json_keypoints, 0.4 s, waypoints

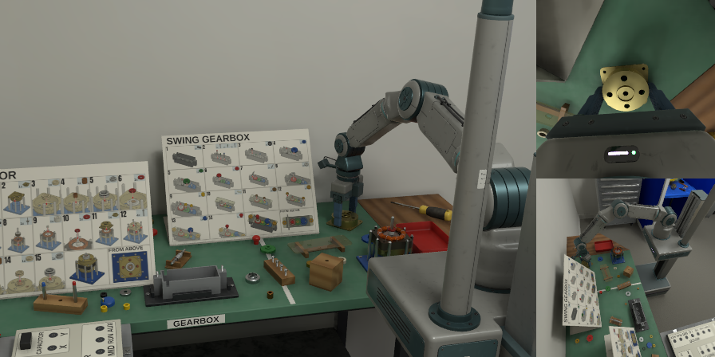R 718 71 20, 0 0 -100, 67 -74 0, 78. Base. Camera -1018 715 846, 91 -21 -36, -22 -97 2
{"arm": {"points": [717.5, 71.0, 140.5, 684.7, 107.2, 20.5, 750.4, 35.0, 20.5]}, "base": [0.0, 0.0, 0.000]}

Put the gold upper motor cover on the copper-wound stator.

{"arm": {"points": [710.9, 70.1, 171.5, 682.7, 103.8, 51.6, 739.7, 37.2, 51.5]}}
